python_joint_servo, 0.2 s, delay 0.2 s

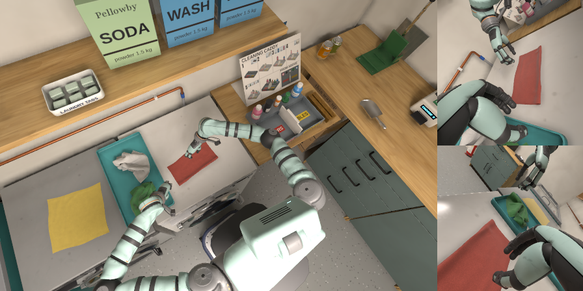R joints 67 33 -58 70 120 -76 -31, 529 -36 98, 0 2 -100, -2 100 2, 30, tips 12 17 104, 18 60 105, 3 61 105. L joints 62 75 -65 124 83 -53 37, 430 176 142, 0 0 -100, -69 72 0, 30, tips 13 -18 105, 18 -61 105, 3 -61 105. Torso joints 303. Base. Camera 143 163 1234, 28 -27 -92, -60 -80 4
right.servo_j([1.173, 0.578, -1.005, 1.225, 2.094, -1.322, -0.546])
right.gripper.move(0.030)
right.move_thumb(0.012, 0.017, 0.104)
right.move_index(0.018, 0.060, 0.105)
right.move_middle(0.003, 0.061, 0.105)
left.servo_j([1.074, 1.317, -1.141, 2.168, 1.442, -0.932, 0.646])
left.gripper.move(0.030)
left.move_thumb(0.013, -0.018, 0.105)
left.move_index(0.018, -0.061, 0.105)
left.move_middle(0.003, -0.061, 0.105)
torso.move(0.303)
base.move(0.000, 0.000, 0.000)

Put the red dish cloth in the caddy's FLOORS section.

right.servo_j([1.130, 0.519, -1.012, 1.161, 2.039, -1.273, -0.601])
right.gripper.move(0.051)
right.move_thumb(0.012, 0.007, 0.104)
right.move_index(0.018, 0.071, 0.105)
right.move_middle(0.003, 0.072, 0.105)
left.move_index(0.017, -0.061, 0.106)
left.move_middle(0.003, -0.060, 0.105)
